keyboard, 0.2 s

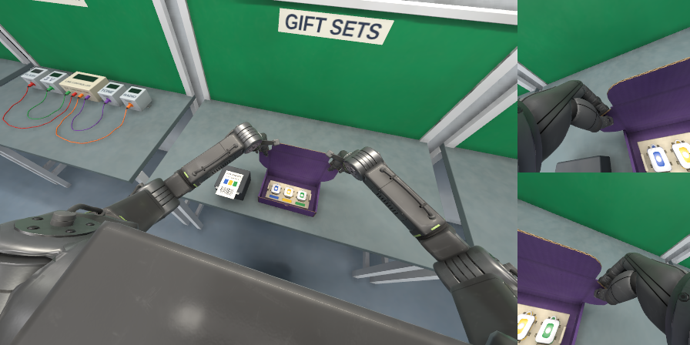R 264 575 389, -27 96 9, 52 7 85, 0, tips 12 31 105, 18 41 105, 3 43 105, -11 41 104, -23 40 92. L 30 575 459, 28 96 -7, -3 -6 -100, 0, tips 12 -31 105, 18 -41 105, 3 -42 105, -11 -43 103, -23 -40 92. Base. Head 17 57. Camera 744, 0 84 54, 100 0 0

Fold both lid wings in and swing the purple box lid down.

R> a2 s1 k2 e10 j2 L> s2 k3 q10 index 0 -1 1 ring 1 1 0
